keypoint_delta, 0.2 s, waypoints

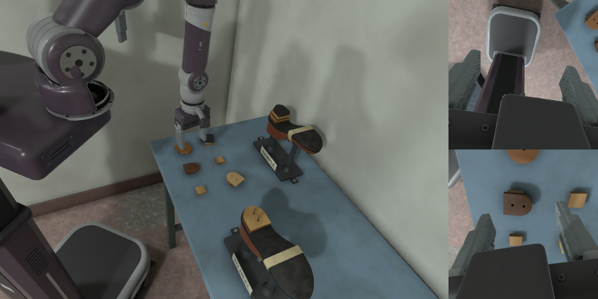R -46 620 685, 0 100 -2, 80 1 59, 72. L -304 358 825, 0 100 0, 93 0 -36, 94. Base. Camera 730, 6 69 72, 100 -9 0

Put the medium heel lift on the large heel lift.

R476528543502500501498498506 L500500500500500500500500500 B500500500
